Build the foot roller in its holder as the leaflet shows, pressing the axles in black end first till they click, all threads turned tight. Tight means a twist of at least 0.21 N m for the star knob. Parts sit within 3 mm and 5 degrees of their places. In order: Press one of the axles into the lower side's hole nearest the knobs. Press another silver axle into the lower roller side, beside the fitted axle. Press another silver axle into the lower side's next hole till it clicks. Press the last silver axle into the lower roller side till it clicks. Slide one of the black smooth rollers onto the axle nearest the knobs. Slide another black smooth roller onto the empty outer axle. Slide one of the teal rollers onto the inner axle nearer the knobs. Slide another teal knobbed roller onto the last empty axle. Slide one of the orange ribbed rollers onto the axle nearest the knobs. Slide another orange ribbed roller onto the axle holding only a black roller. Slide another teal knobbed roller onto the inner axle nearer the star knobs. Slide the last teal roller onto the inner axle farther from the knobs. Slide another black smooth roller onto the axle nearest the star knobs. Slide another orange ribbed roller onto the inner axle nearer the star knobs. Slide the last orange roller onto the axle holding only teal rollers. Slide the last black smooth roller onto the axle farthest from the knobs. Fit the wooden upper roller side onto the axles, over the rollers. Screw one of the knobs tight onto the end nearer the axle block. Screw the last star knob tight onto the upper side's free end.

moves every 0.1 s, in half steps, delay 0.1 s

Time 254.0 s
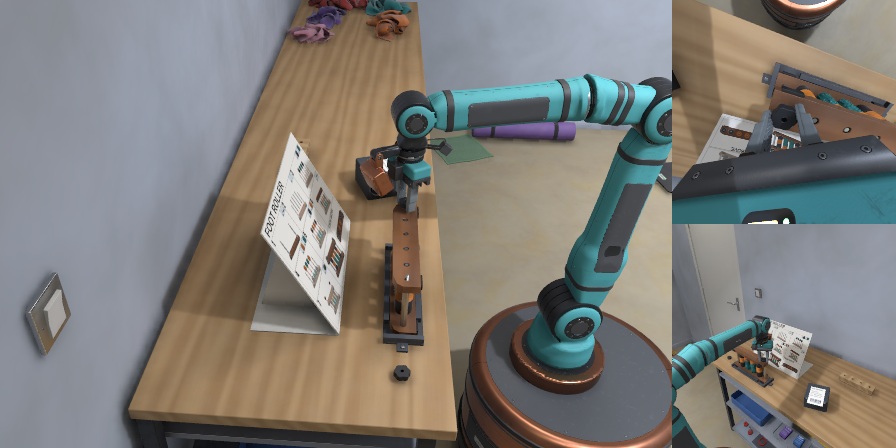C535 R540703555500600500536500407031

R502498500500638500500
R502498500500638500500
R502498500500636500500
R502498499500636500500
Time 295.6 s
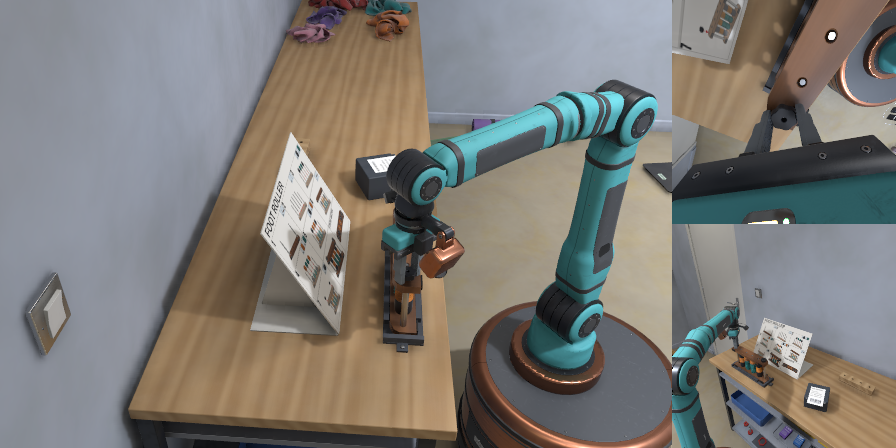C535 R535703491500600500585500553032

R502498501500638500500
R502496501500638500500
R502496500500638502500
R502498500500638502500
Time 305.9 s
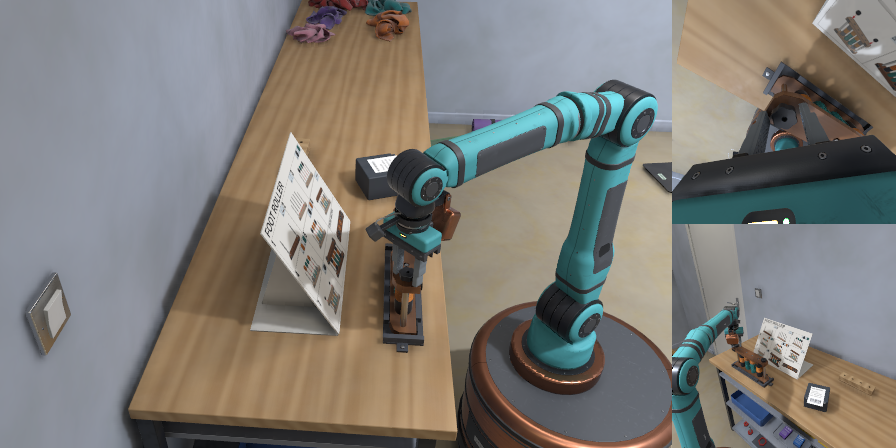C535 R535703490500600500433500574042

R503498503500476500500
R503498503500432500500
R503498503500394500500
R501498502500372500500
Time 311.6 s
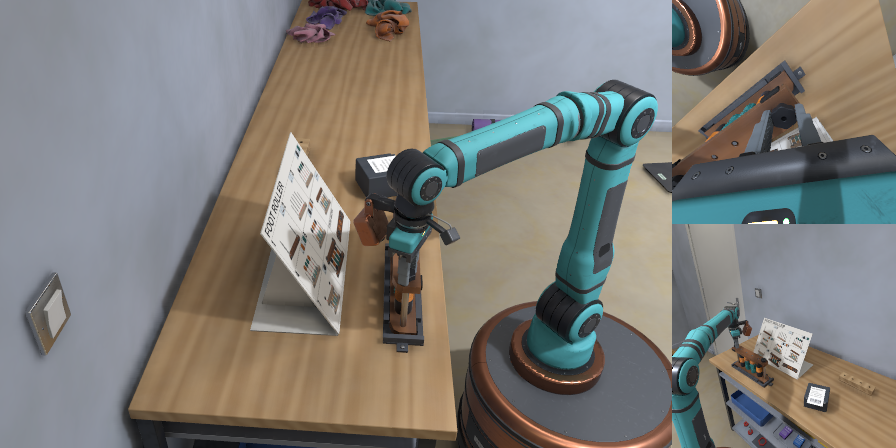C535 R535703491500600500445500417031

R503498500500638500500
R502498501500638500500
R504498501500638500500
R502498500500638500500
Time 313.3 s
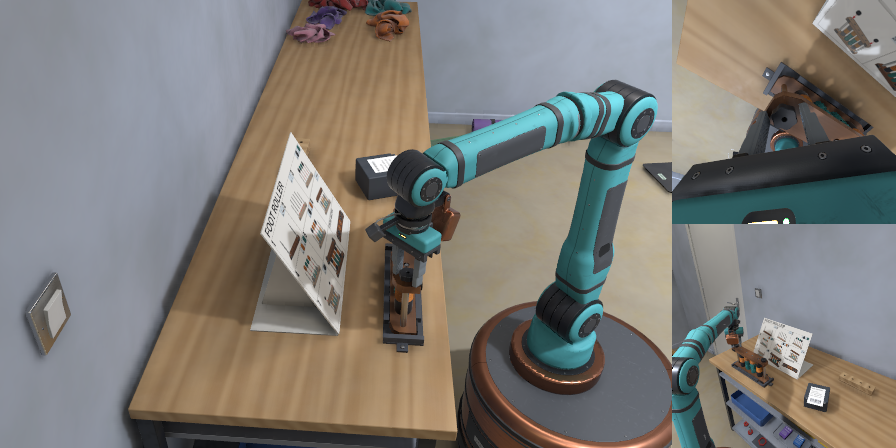C535 R535703490500600500433500574042

R503496503500432500500
R501498501500394500500
R503498500500372500500
R503498501500366500500
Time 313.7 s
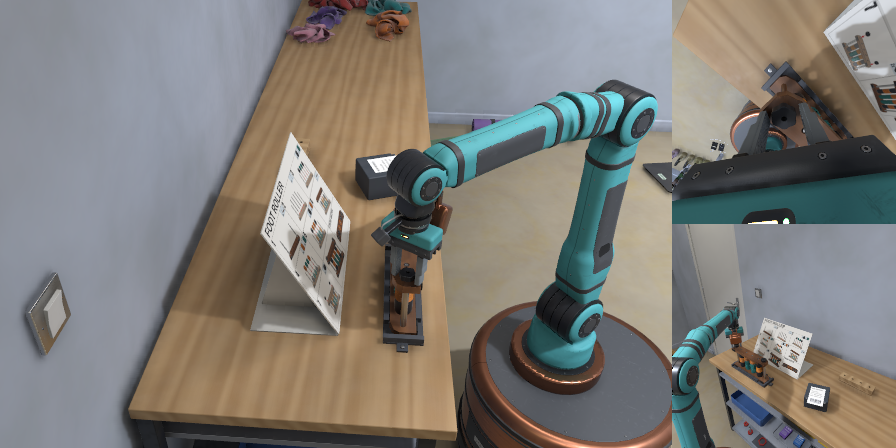C535 R535703491500600500414500551042

R503496501500362500500
R502496502500362500500
R504496502500362502500
R504498501499362502500
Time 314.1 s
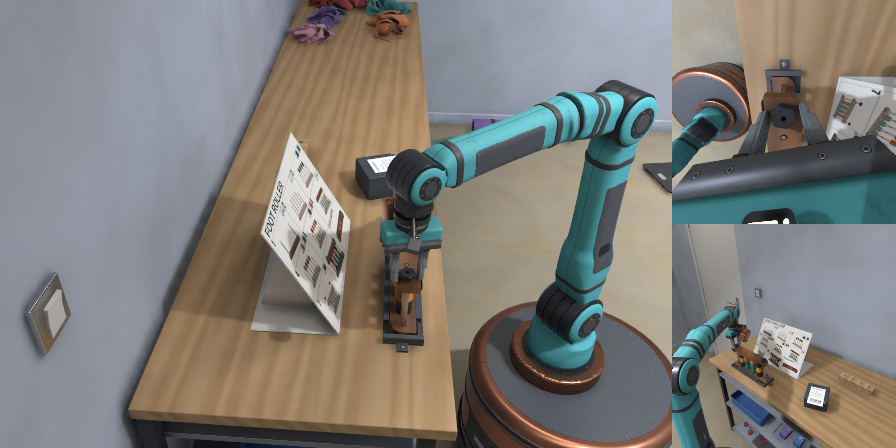C535 R535703491500600500403500474042

R504498502499362502500
R503498500500362500500
R503496500500362500500
R503496501500364500500
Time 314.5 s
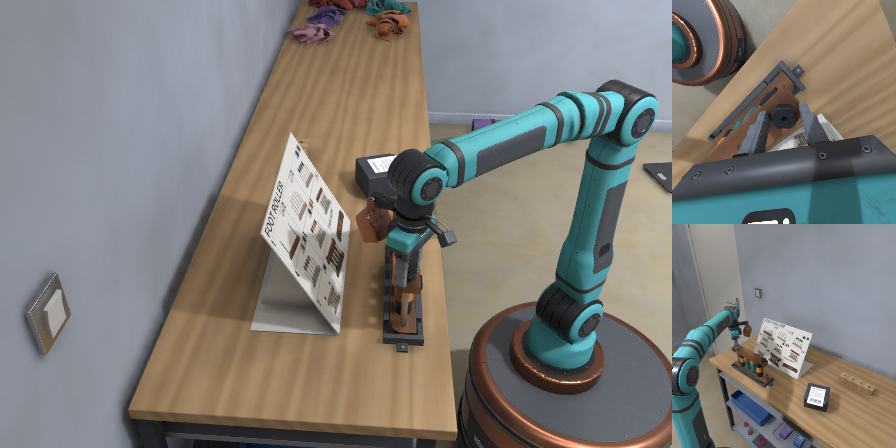C535 R535703491500600500452500412042

R503496501500364500500
R502498502500362500500
R502498502500362500500
R502498501500362500500
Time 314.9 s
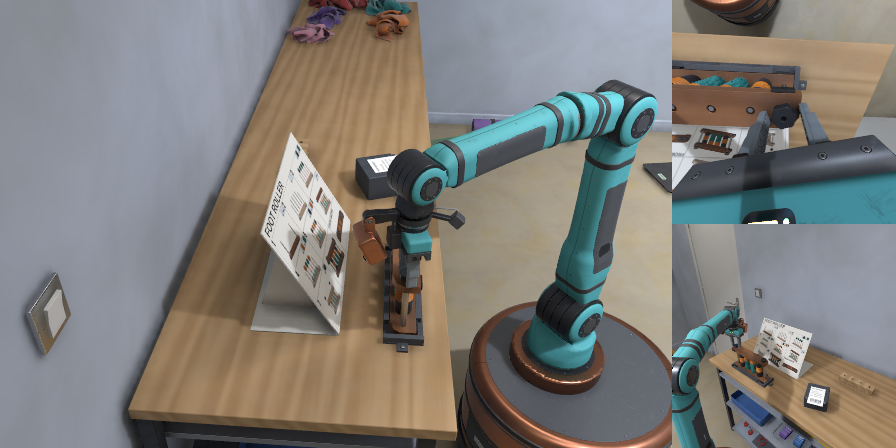C535 R535703491500600500530500405042

R504496502500362500500
R504496501500362500500
R504496502500364500500
R503498501500364500500
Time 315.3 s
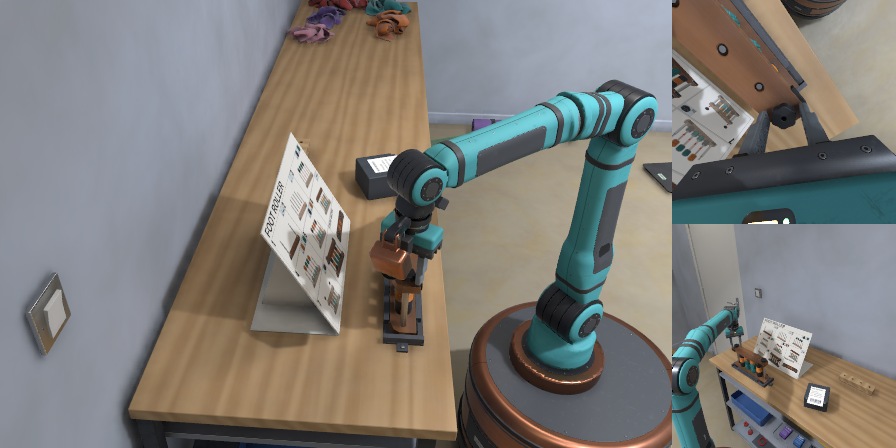C535 R535703491500600501590501456042

R501498502500362500500
R502498502500362498500
R502496500500362498500
R502496501500362500500
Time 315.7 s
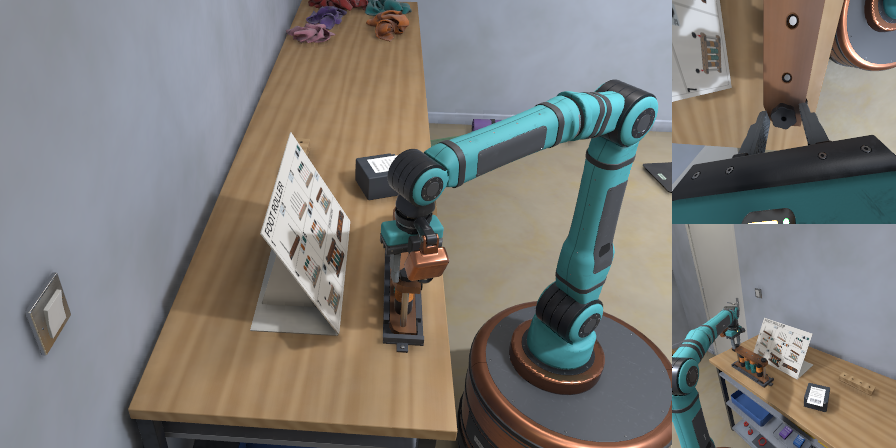C535 R535703491499600500594500534042

R502496501500362500500
R503498503500388500500
R503498500500430500500
hold
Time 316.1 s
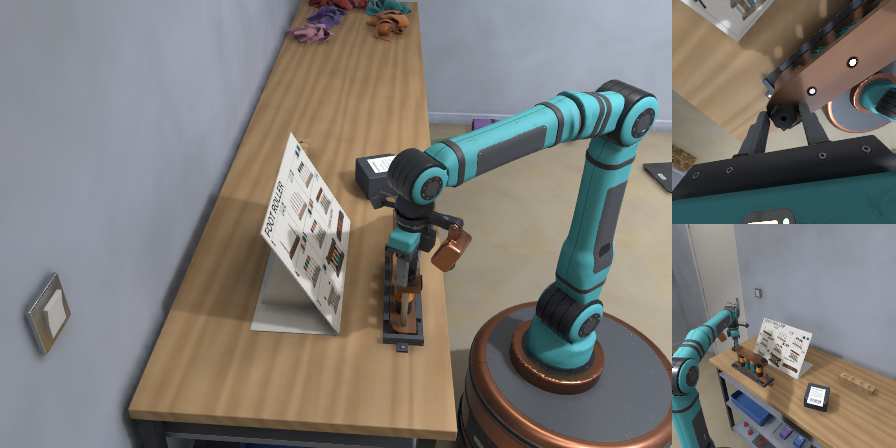C535 R535703491500600500543500590042

hold
hold
hold
R503496501500500500460
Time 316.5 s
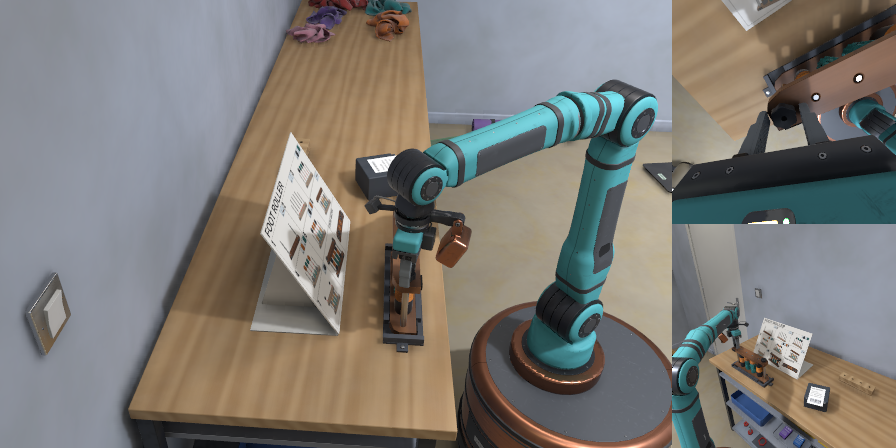C535 R535703491500600500531500595042

R503496501500500500460
R503498501500500500463
hold
R503498501500508500500
R503498501500544500500
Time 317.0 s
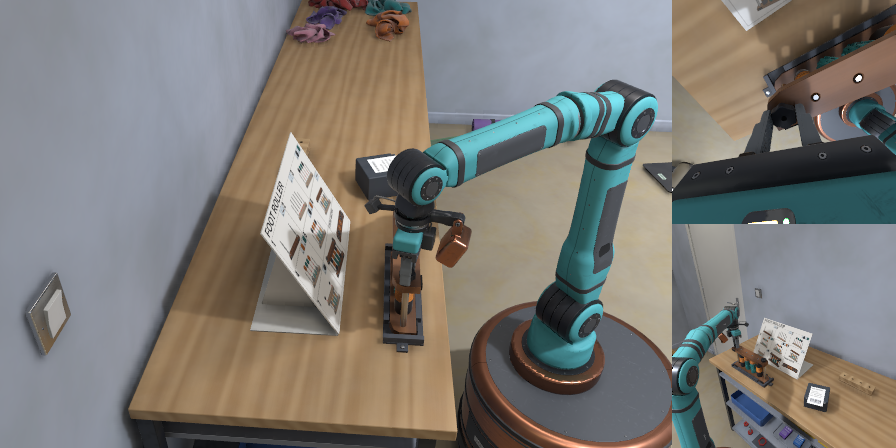C535 R535703491500600500531500595032

R503498501500586500500
R503498501500618500500
R503498501500630500500
R503498500500634500500
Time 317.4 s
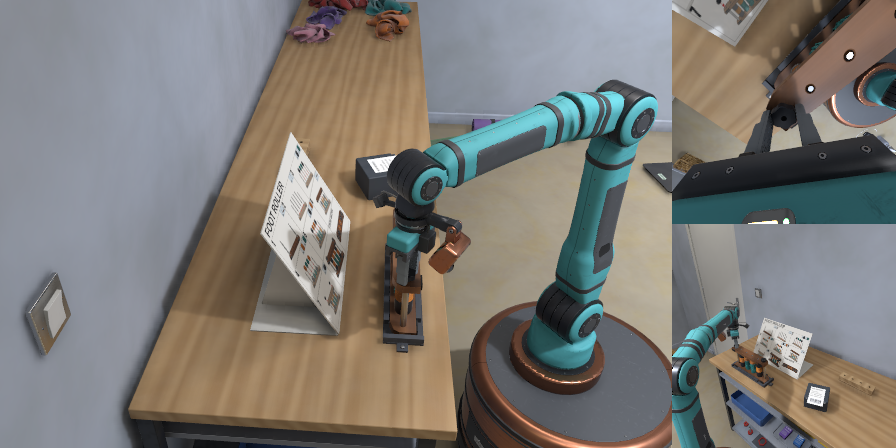C535 R535703491500600500565500576032

R503498502500636500500
R504498502500636500500
R504498501500636500500
R504498502500636500500
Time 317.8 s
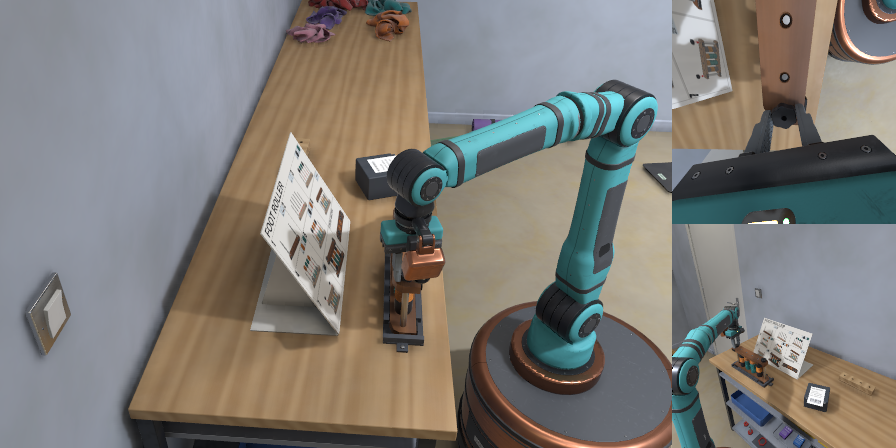C535 R535703491500600500600500508032

R502498502500636500500
R503498501500636500500
R503498501500636500500
R504498502500636500500
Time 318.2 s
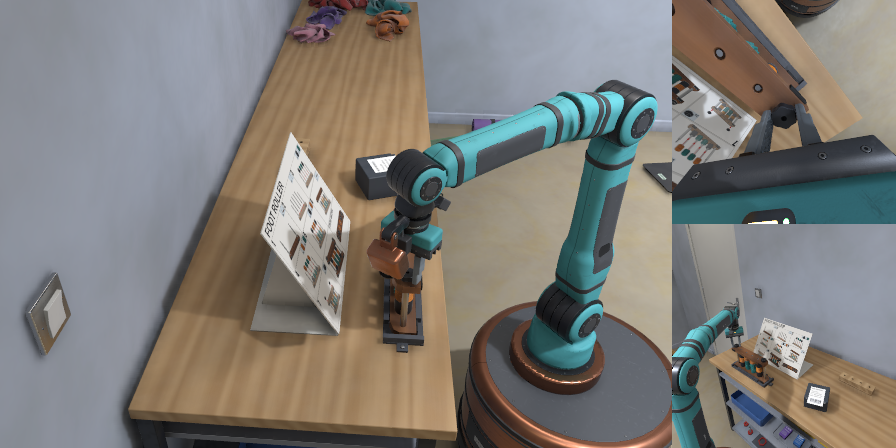C535 R535703491500600500575500434032

R503498502499636502500
R504498502499636502500
R504498501500636500500
R504498502500636500500
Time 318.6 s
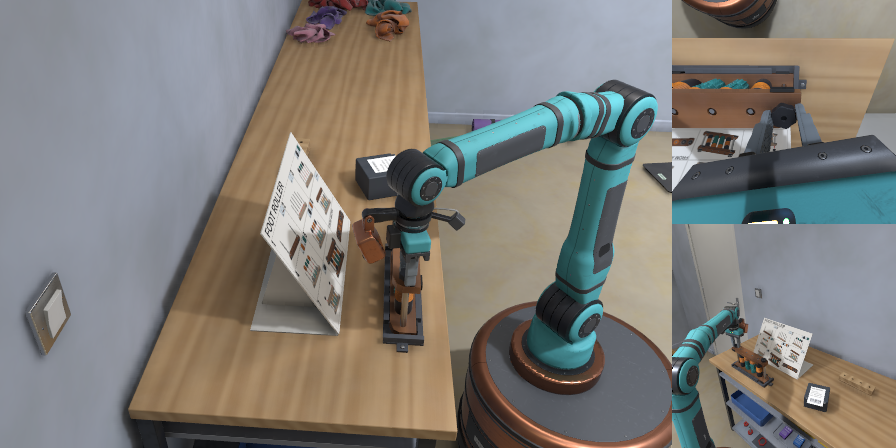C535 R535703491500600500506500400032

R502498502500636500500
R503498501500636500500
R503498501500636500500
R503498500500636500500
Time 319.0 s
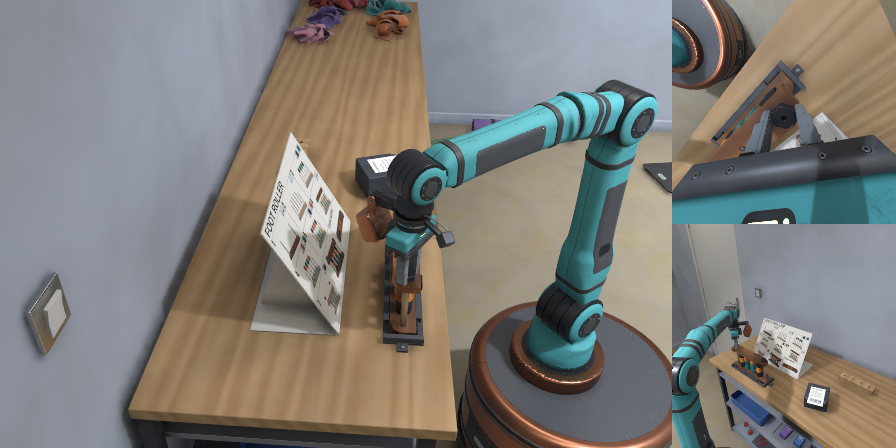C535 R535703491500600500433500426032

R503498500500636500500
R504498502500636500500
R504498501500630500500
R502498502500594500500
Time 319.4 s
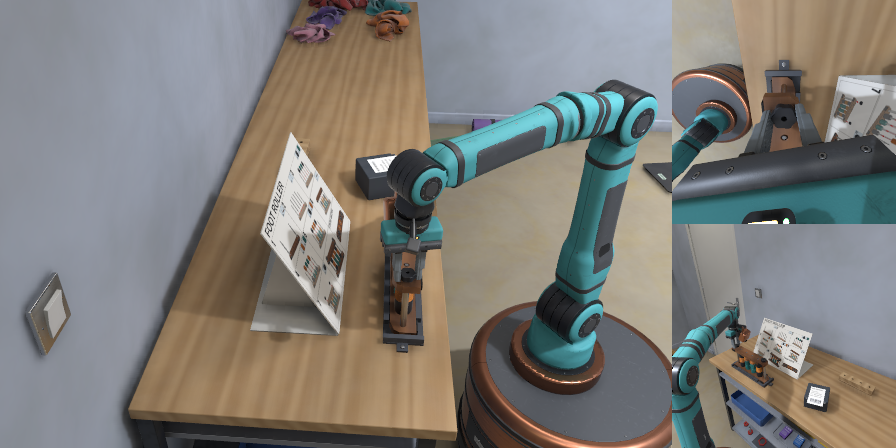C535 R535703491500600500400500495032

R502498502500552500500
hold
hold
hold
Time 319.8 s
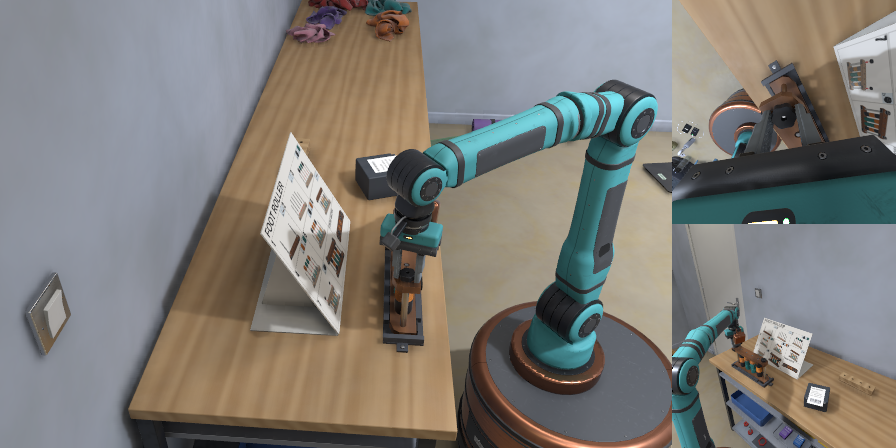C535 R535703491500600500406500535032

hold
R503496501500502500515
hold
hold
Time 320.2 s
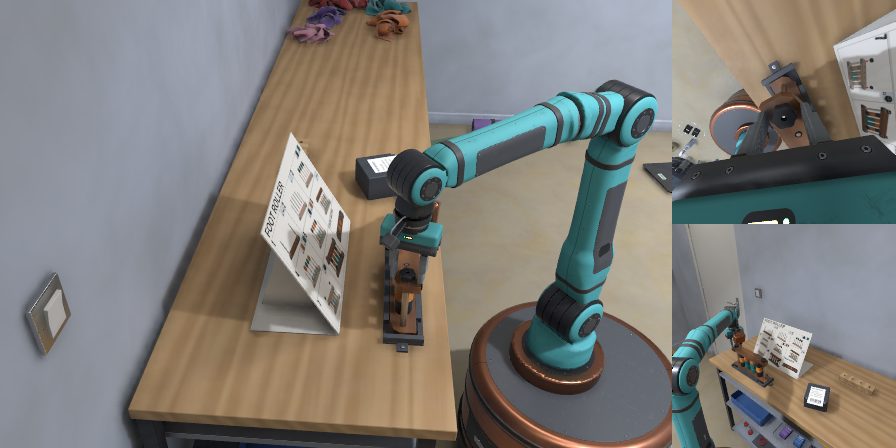C535 R535703491500600500406500535047

hold
R503486501
R503466501
R503440501
R503416501
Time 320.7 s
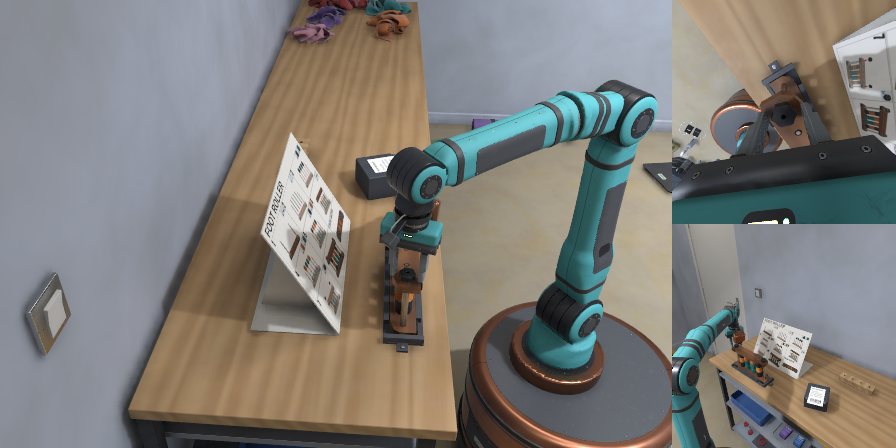C535 R535701491500600500407500536047

R504408500
R503414501
R503436501
R503462501
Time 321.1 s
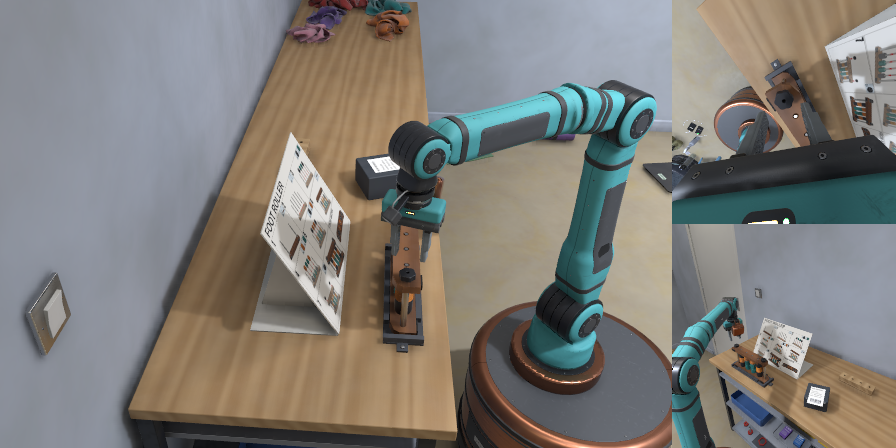C535 R535687491500600500407500536047

hold
hold
hold
hold
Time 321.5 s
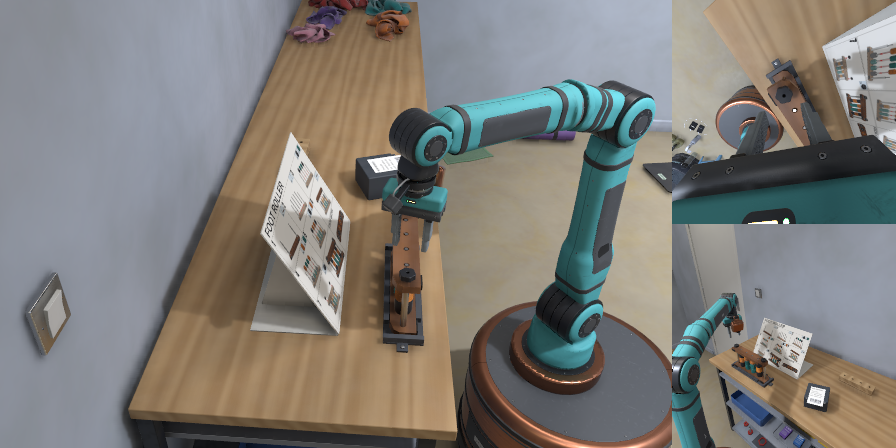C535 R535683491500600500407500536047

hold
hold
hold
hold
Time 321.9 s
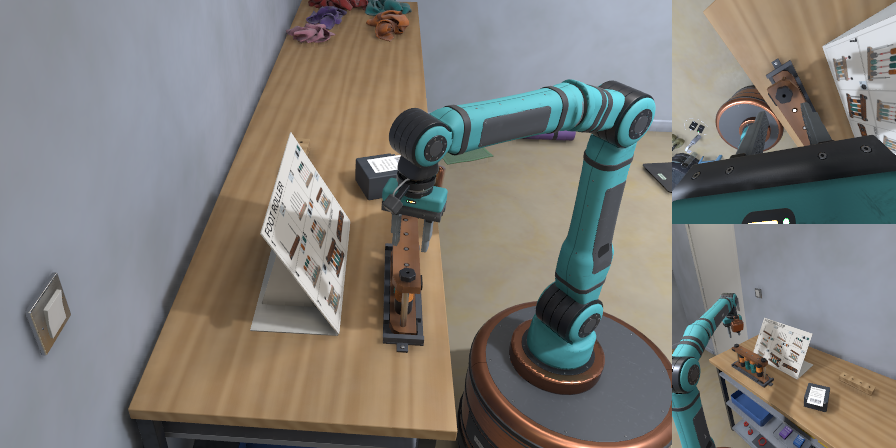C535 R535683491500600500407500536047

hold
hold
hold
hold
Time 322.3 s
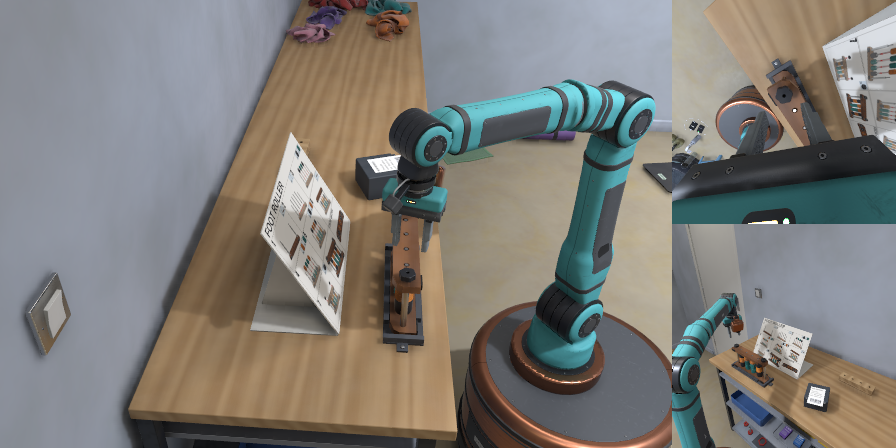C535 R535683491500600500407500536047

done
